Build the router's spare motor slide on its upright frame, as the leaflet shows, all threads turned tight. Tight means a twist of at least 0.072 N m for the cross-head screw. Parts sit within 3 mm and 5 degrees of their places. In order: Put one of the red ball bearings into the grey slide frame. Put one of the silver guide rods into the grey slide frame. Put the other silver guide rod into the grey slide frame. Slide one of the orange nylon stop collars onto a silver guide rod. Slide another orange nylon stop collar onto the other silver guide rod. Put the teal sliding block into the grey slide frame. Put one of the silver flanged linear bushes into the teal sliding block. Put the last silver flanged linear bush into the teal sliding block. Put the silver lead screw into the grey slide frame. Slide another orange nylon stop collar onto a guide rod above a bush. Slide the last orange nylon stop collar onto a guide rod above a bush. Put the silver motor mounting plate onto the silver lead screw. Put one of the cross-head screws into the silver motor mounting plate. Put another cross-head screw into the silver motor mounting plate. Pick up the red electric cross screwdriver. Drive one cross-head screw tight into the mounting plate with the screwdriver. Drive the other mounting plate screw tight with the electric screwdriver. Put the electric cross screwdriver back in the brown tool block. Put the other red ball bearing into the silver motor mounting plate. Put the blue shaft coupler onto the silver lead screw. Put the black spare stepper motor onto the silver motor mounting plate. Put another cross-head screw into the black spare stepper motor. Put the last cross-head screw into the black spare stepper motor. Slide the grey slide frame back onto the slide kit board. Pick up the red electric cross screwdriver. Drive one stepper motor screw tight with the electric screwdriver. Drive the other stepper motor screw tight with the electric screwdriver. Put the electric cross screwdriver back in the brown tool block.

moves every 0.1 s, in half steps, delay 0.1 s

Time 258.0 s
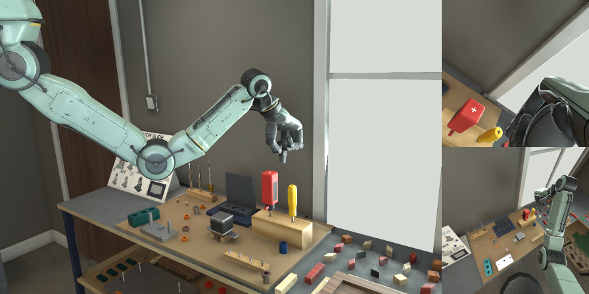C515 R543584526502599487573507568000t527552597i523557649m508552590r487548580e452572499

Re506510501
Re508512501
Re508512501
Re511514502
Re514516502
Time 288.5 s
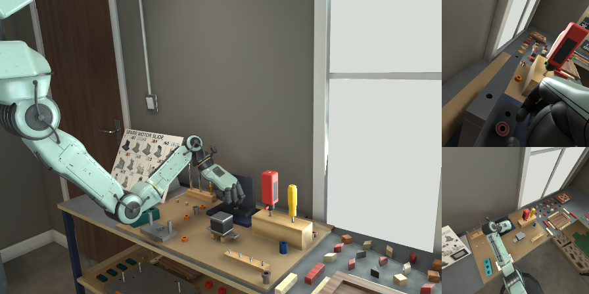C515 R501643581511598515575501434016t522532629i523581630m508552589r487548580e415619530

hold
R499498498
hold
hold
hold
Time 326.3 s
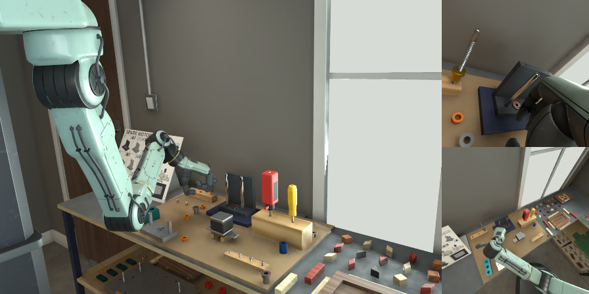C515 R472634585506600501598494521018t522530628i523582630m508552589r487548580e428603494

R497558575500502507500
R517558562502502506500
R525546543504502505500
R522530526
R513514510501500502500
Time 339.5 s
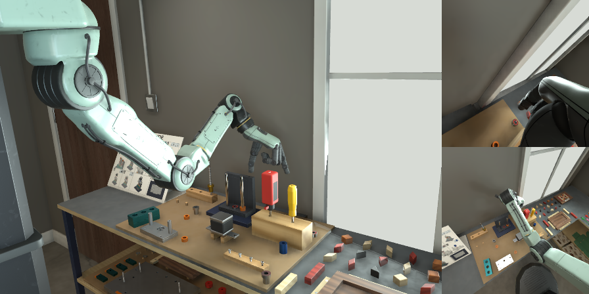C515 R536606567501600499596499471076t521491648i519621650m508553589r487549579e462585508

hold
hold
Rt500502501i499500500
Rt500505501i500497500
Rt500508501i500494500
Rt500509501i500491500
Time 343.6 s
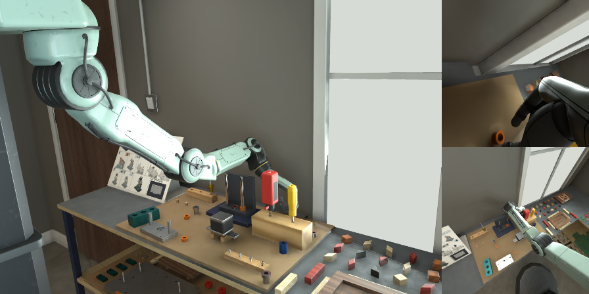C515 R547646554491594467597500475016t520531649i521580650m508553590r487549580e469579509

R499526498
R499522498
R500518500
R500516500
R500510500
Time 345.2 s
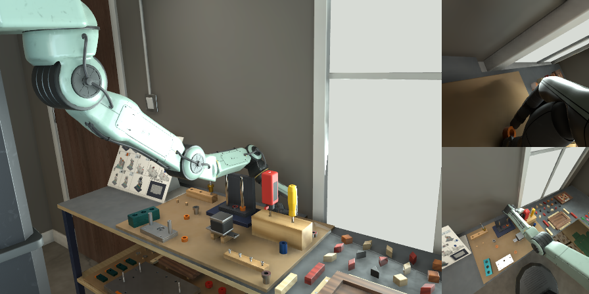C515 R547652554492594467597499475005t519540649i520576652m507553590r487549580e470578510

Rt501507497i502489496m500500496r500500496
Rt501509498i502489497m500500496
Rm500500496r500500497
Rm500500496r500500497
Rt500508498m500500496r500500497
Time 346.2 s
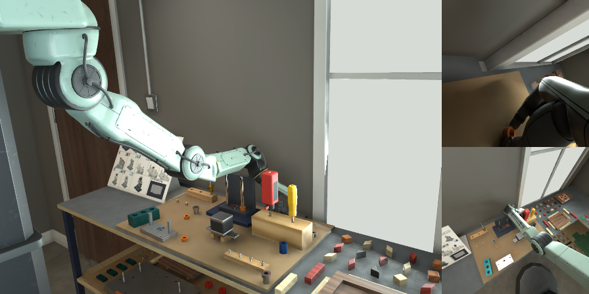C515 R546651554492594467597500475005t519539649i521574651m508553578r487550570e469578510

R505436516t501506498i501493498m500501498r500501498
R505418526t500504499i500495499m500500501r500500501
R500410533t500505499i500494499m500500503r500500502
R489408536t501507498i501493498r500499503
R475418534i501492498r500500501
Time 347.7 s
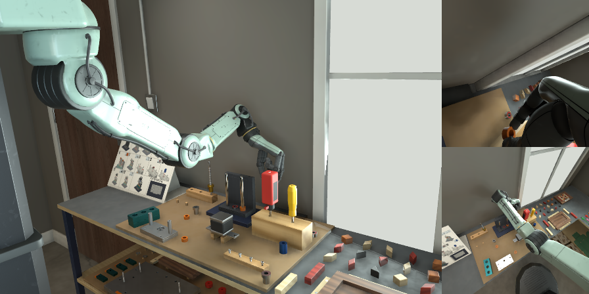C515 R538617568491594467597500475006t520539649i521574651m508553580r487550571e466571518

Re499488498
Rt500505498m500500502r500500501e499482498
Re499476498
Re499472498
Re499468498
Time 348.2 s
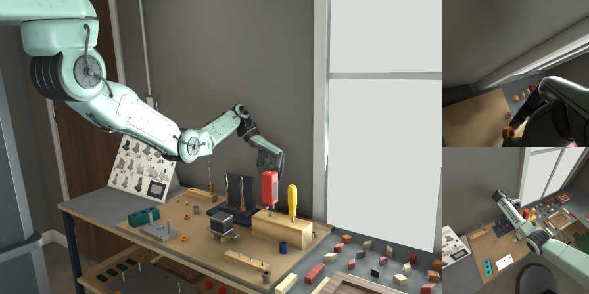C515 R538617568491594467597500475005t520539648i521574651m508552582r487549572e466567518

Re499464498
Re499462498
Re500460500
Re500462500
Re501464502
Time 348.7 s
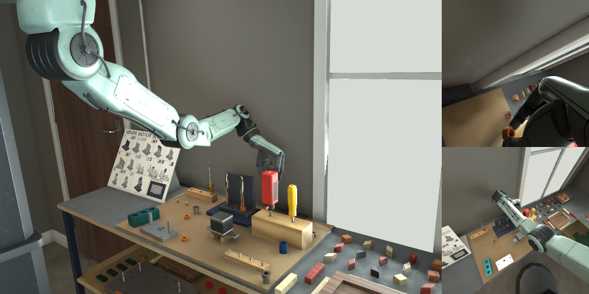C515 R538617568491594467597500475005t520539648i521574651m508552582r487550573e466555518

Re501468502
R500498500e501474502
Re500484500
R500498500
hold
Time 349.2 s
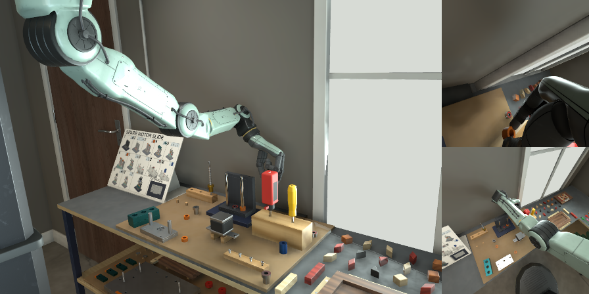C515 R538617568491594467597500475005t520539648i521574651m508552582r487550573e467548519

hold
hold
R471472517
R440448533
R423446541
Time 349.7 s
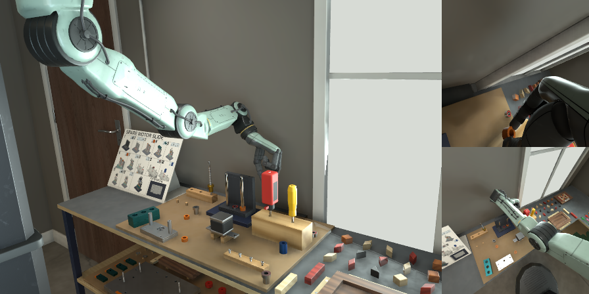C515 R532612571492594468597500475005t520539648i521574651m508552582r487550573e463550519

R417456543t500506499i501493498m500500499
R415472547t500507499i501492498m500501498r500501499
R416488549t500508498i501491497m500501497r500501498
R414500548t500509498m500501497r500501497
R415506547t500508498i501492498
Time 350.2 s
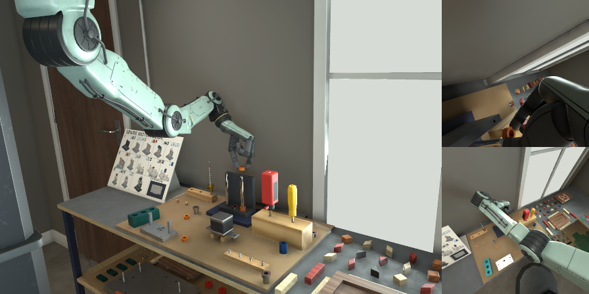C515 R509606584492594468597500475005t520539649i521574651m508554579r486551570e452549526

R435512534501500502500i501492498m500500498
R460518520t501509498m500500498r500501499
R484516509i501491497r500501498
R498508504t501506498i501493498r500500499
Rt500505499i501494499m500500501r500499501
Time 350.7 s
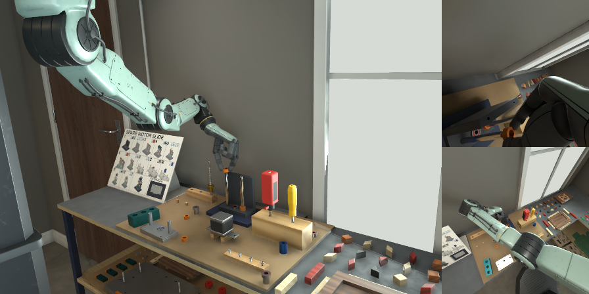C515 R499609589492594468597500475006t520539649i521574651m508554577r486552568e447546530

R500502500i501495499m500499503r500499503
Rm500499504r500499503
Rr500499503
Rm500500502
R502504499498500501500
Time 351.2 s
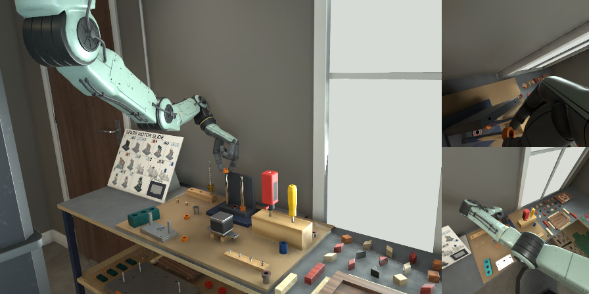C515 R499609590491594468597500475006t520538649i521574651m508553581r487550572e447545530

R502506499500500503500
R500506500500500503500
R500506500
R500504500
R500502500
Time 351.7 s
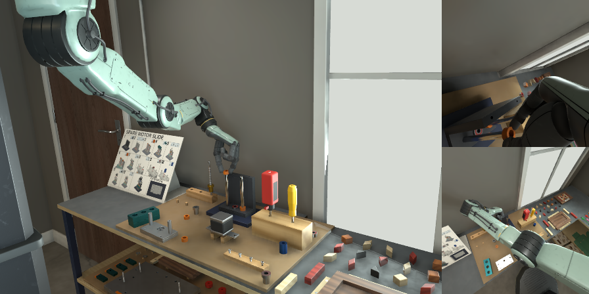C515 R499611589490594467597502475006t520538649i521574651m508553581r487550572e448544531

R500502500
hold
hold
hold
R500506500506500498500
R499514498513500498500
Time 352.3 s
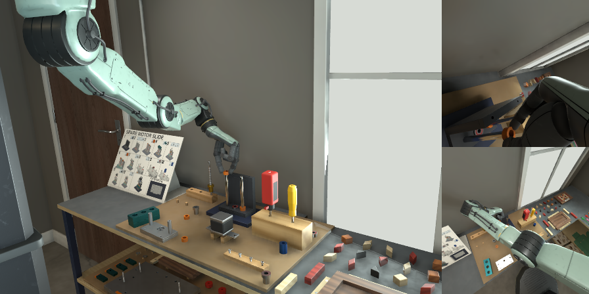C515 R499611590490594468597502475006t520538649i521574651m508553581r487550572e448544531

R498514494519500495500
R500508493525500493500
R498508491527502492500
R497508492530502493500t501507498
R498510494533500490500t501508498i500494498
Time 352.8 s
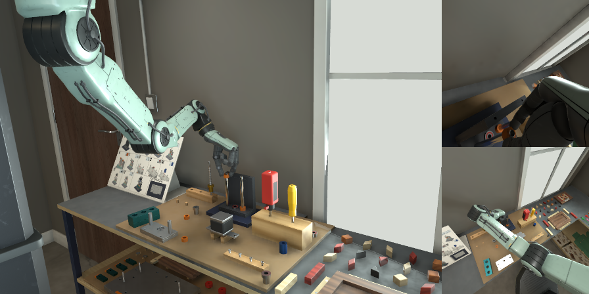C515 R499615589495599489597502475006t520538649i521574651m508553581r487550572e445560519

R498510491534500489500i501493498m500500499r500501499
R498510491534502492500t501508498i501491498m500500498r500501498
R498512491534502492500t501509497m500500497r500501497
R500514493534500492500m500500497r500501497
R500516493533500490500i501491497m500501497
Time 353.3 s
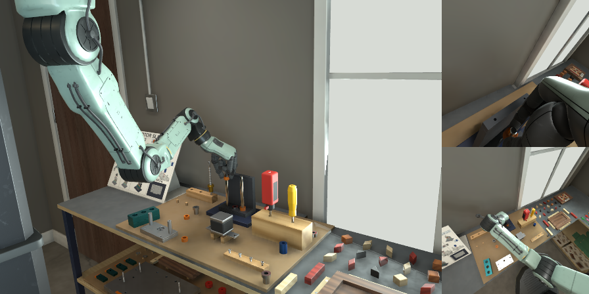C515 R499617588504597525597502475005t520540648i521574651m509553578r486551569e438578498

R498524494527500492500t501508498r500501498
R498538497515500496500
R500548500t501507498i501492498
R501552502t501505499i501495499m500500501r500499501
R501550502m500499503r500498503
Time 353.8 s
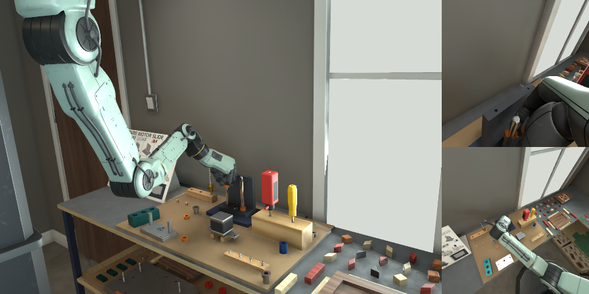C515 R498628588508593536597502475006t520539649i521574651m509554577r486552568e436582490

R500548500m500499504r500498504
R500548500t500506499
R500546500
R500538500
R500526500
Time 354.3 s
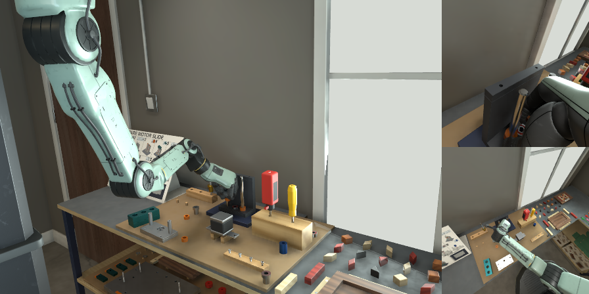C515 R499639588508593536597502475005t520539649i521574651m509553581r487550572e436582490

R500512500m500500501r500500501
hold
hold
hold
Rt501504499i500496499
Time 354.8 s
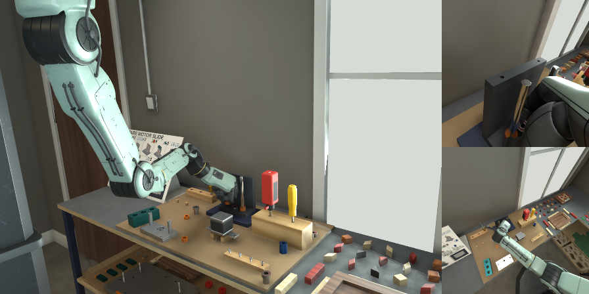C515 R498642588508593537597502475005t520539649i521574651m509553581r486550572e436582490

Rt500502500i500498500
Rt500499500i500501500
hold
Rt500499500i500501500
Rt500499500i500501500
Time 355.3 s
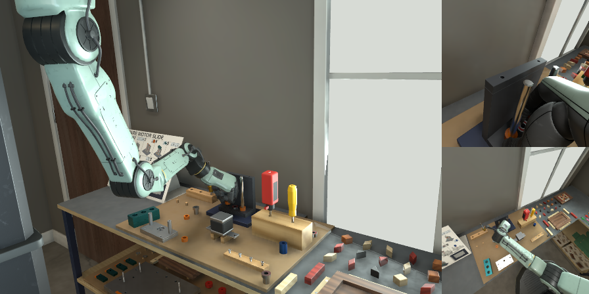C515 R498642588508593537597502475007t520537649i521576651m509553582r486550572e436582490

Rt500497500i500503500
Rt500496500i499504500m500500502r500499502
Ri499503499r500499504
Rt500499499i500501499m499500503r500499505
Ri500499499m499500503r500500504
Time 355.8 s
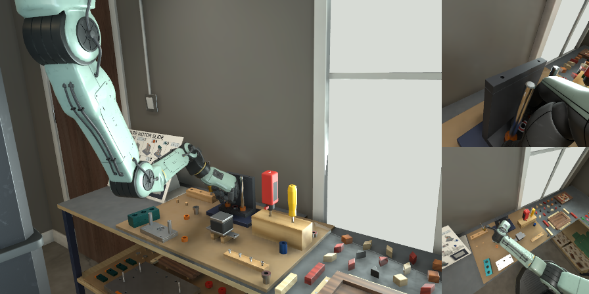C515 R499642588508593537597502475013t519534649i520579650m508553584r487549576e436582490

Rr500500503
Rm500500503
hold
Rm500500503
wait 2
R500494500
R500482500
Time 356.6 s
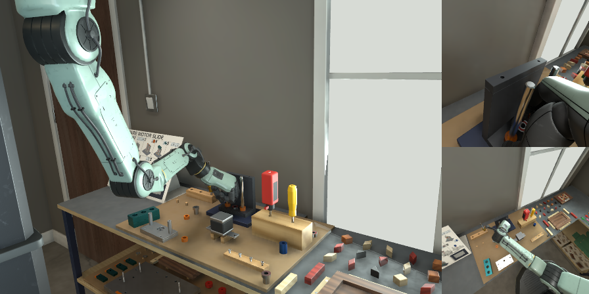C515 R498642588508593537597502475012t519534648i521579650m508552589r487549579e436582490

R500452500
R500422500
R500404500
R499398498
R492398499500498500500
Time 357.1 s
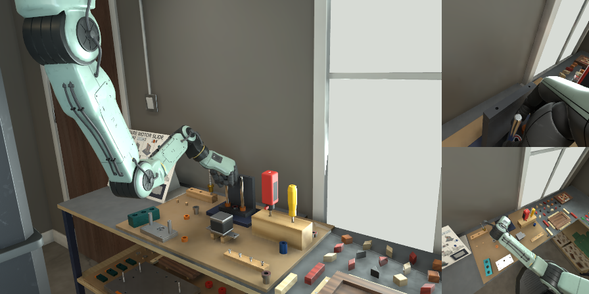C515 R498620588508593537597502475012t519534648i520578650m508552589r487549579e436582490

R482406499500494500500
R460446497500486500500
R442486494500480500500
R450504493500482500500
R466504495500488500500
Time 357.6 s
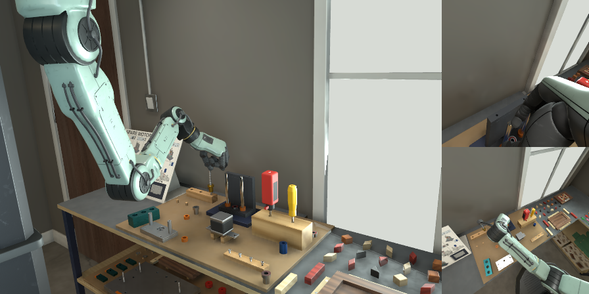C515 R489608587504592538599501486012t519534648i520578650m508552589r487549579e433583488

R482502499500494500500
hold
hold
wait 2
Rt500495502i500507502m500500505
Rt500481503i499522503m499503523
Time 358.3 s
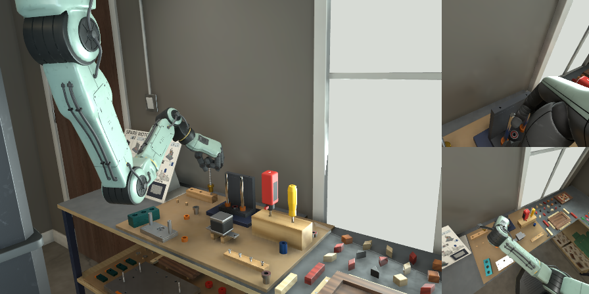C515 R485608587503592538599501490012t519534648i520578650m508552589r487549579e432585485

Rt500466502i506535502m498527549
Rt500463498i506531499m497564552
Rt500473496i509523496m501560532
Ri506512497m502536508
Rm503518499
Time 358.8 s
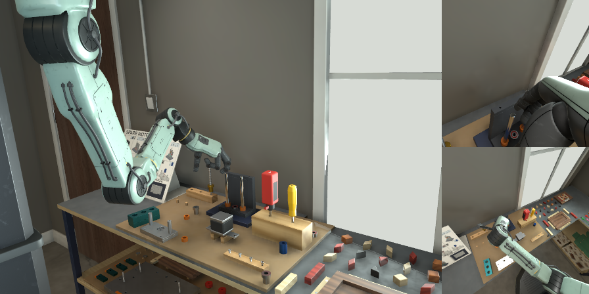C515 R485608587503592538599501490102t519492649i527619651m506608650r487549579e432585485

hold
R494504499500496500500
R461518495500486500500m500502500
R424534490500474500500
R408542487502468499500
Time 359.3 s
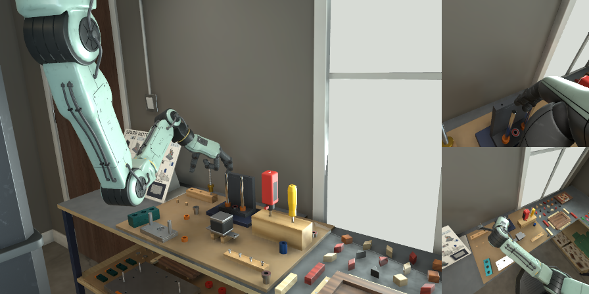C515 R479611586500593538600501498115t519487648i531625649m508626649r487549579e429587480

R405542487503466500500
R406542489503466500500
R409542489503466500500
R409544489501466502500
R406542489501468502500
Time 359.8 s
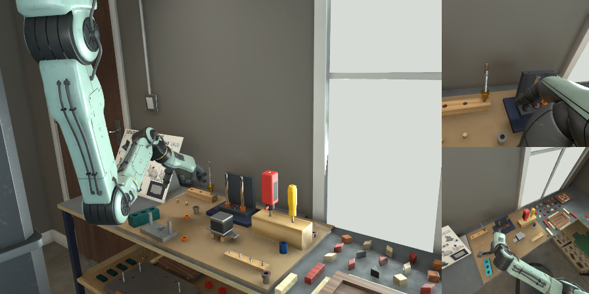C515 R453623583488592537596500529115t519487648i531625649m508626649r487549579e423591464

R406542489501468502500
R407542490501466502500
R412540489501468502500
R417536490502470503500
R438528494502478503500
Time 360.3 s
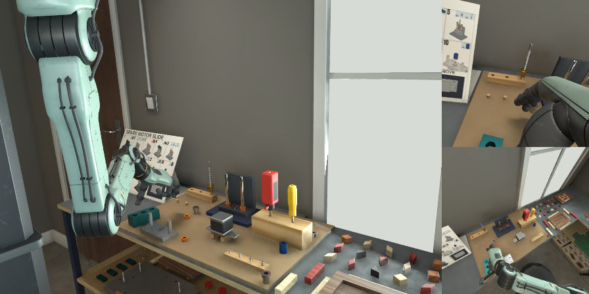C515 R427634579478592533582500557115t519487648i531625649m508626649r487549579e421592454

R464518495501486502500
R483508498
R496502501
hold
hold
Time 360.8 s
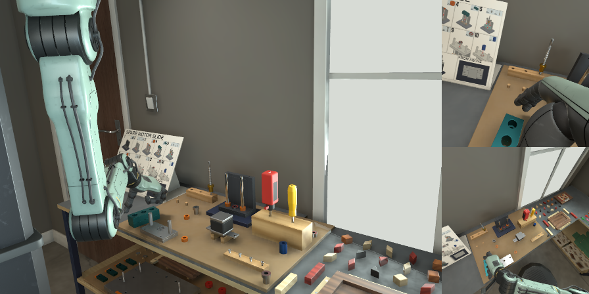C515 R419638578474591531577500564115t519487648i531625649m508626649r487549579e421592452

R501514502
R500526503
R500528503
R500524503
R500522500
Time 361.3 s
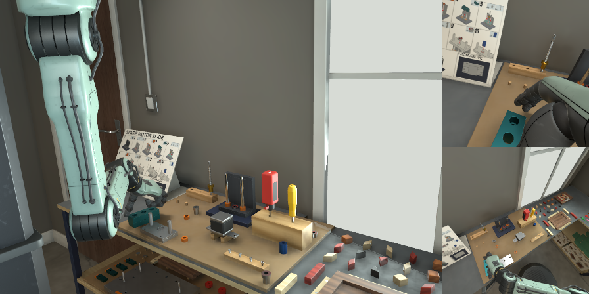C515 R419643579474591531577500564115t519487648i531625649m508626649r487549579e421592453

R500518500
R500518500
R500516500
R500510500
hold
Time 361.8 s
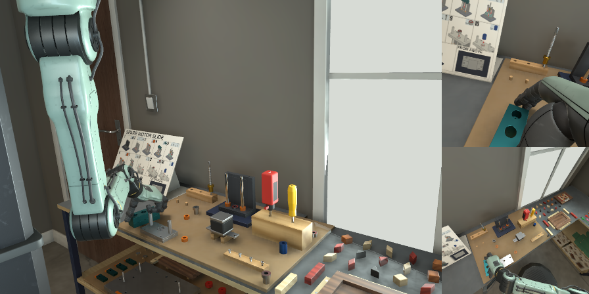C515 R419647579474591531577500564115t519487648i531625649m508626649r487549579e421592453

hold
Rt500501500i500498500m500497500
Rt500504501i500495500m500494500
Rt500506501i500494500m500494500
Rt500504501i500494500m500494500
Ri500498501m500494501
